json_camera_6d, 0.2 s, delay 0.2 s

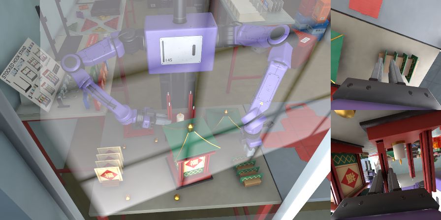R 14 49 1174, 97 13 19, -5 -69 72, 17. L 365 179 1079, 15 70 70, 19 68 -71, 20. Base. Camera 971, -4 -72 -69
{"right": {"position": [0.014, 0.049, 1.174], "rotation": [-0.223, 0.709, 0.669, -0.049, -0.693, 0.719], "gripper": 0.017}, "left": {"position": [0.365, 0.179, 1.079], "rotation": [0.971, -0.236, 0.031, 0.187, 0.676, -0.712], "gripper": 0.020}, "base": [0.000, 0.000, 0.000]}

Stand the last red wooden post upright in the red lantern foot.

{"right": {"position": [0.015, 0.054, 1.179], "rotation": [-0.223, 0.711, 0.667, -0.057, -0.693, 0.719], "gripper": 0.000}, "left": {"position": [0.365, 0.179, 1.079], "rotation": [0.971, -0.236, 0.031, 0.187, 0.676, -0.712], "gripper": 0.020}, "base": [0.000, 0.000, 0.000]}
